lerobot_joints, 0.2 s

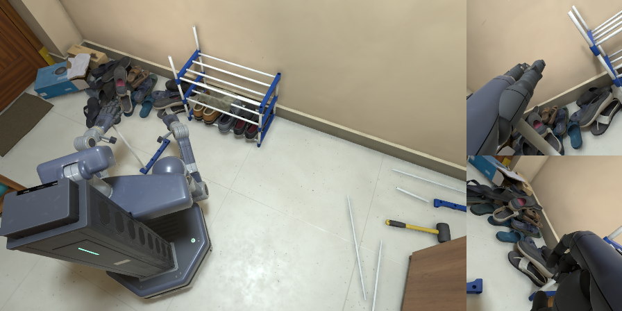R joints 44 16 -39 106 28 -64 -17, 540 -201 352, 33 9 -94, 90 27 34, 20, tips 17 23 106, 17 71 107, 7 44 74, -10 40 66, -21 39 60. L joints -32 32 19 113 5 -79 -14, 536 27 497, 44 -20 -88, -79 38 -48, 29, tips 56 -104 74, 27 -143 96, 4 -153 102, -18 -145 97, -40 -123 85. Torso joints 19. Base. Camera -404 -361 1586, 47 -9 -88, -28 -96 -5
{"right_j1.pos": 43.9, "right_j2.pos": 16.2, "right_j3.pos": -38.8, "right_j4.pos": 106.1, "right_j5.pos": 27.7, "right_j6.pos": -63.5, "right_j7.pos": -17.4, "right_grip.pos": 21, "right_thumb_x.pos": 16.6, "right_thumb_y.pos": 22.7, "right_thumb_z.pos": 106.4, "right_index_x.pos": 17.1, "right_index_y.pos": 71.1, "right_index_z.pos": 107.1, "right_middle_x.pos": 6.6, "right_middle_y.pos": 43.6, "right_middle_z.pos": 74.3, "right_ring_x.pos": -9.8, "right_ring_y.pos": 39.8, "right_ring_z.pos": 66.4, "right_little_x.pos": -21.1, "right_little_y.pos": 38.7, "right_little_z.pos": 59.8, "left_j1.pos": -31.9, "left_j2.pos": 31.6, "left_j3.pos": 18.8, "left_j4.pos": 113.3, "left_j5.pos": 5.0, "left_j6.pos": -79.3, "left_j7.pos": -14.1, "left_grip.pos": 30, "left_thumb_x.pos": 55.6, "left_thumb_y.pos": -104.1, "left_thumb_z.pos": 74.2, "left_index_x.pos": 26.9, "left_index_y.pos": -143.2, "left_index_z.pos": 96.5, "left_middle_x.pos": 4.3, "left_middle_y.pos": -152.9, "left_middle_z.pos": 102.3, "left_ring_x.pos": -17.8, "left_ring_y.pos": -144.8, "left_ring_z.pos": 97.3, "left_little_x.pos": -40.0, "left_little_y.pos": -122.9, "left_little_z.pos": 85.4, "t1.pos": 19.1, "forward.pos": 0.0, "left.pos": 0.0, "turn_left.pos": 0.0}

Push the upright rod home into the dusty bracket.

{"right_j1.pos": 43.7, "right_j2.pos": 16.6, "right_j3.pos": -38.8, "right_j4.pos": 106.0, "right_j5.pos": 27.7, "right_j6.pos": -63.8, "right_j7.pos": -17.1, "right_grip.pos": 21, "right_thumb_x.pos": 17.2, "right_thumb_y.pos": 23.3, "right_thumb_z.pos": 107.0, "right_index_x.pos": 17.2, "right_index_y.pos": 71.2, "right_index_z.pos": 107.1, "right_middle_x.pos": 6.6, "right_middle_y.pos": 43.6, "right_middle_z.pos": 74.0, "right_ring_x.pos": -9.8, "right_ring_y.pos": 39.7, "right_ring_z.pos": 65.5, "right_little_x.pos": -20.8, "right_little_y.pos": 38.6, "right_little_z.pos": 59.9, "left_j1.pos": -32.4, "left_j2.pos": 27.7, "left_j3.pos": 19.4, "left_j4.pos": 112.0, "left_j5.pos": 6.0, "left_j6.pos": -74.9, "left_j7.pos": -14.2, "left_grip.pos": 30, "left_thumb_x.pos": 55.5, "left_thumb_y.pos": -104.4, "left_thumb_z.pos": 74.3, "left_index_x.pos": 26.8, "left_index_y.pos": -142.9, "left_index_z.pos": 96.5, "left_middle_x.pos": 4.3, "left_middle_y.pos": -153.0, "left_middle_z.pos": 102.2, "left_ring_x.pos": -17.9, "left_ring_y.pos": -144.5, "left_ring_z.pos": 97.8, "left_little_x.pos": -40.0, "left_little_y.pos": -122.9, "left_little_z.pos": 85.4, "t1.pos": 17.4, "forward.pos": 0.0, "left.pos": 0.0, "turn_left.pos": 0.0}
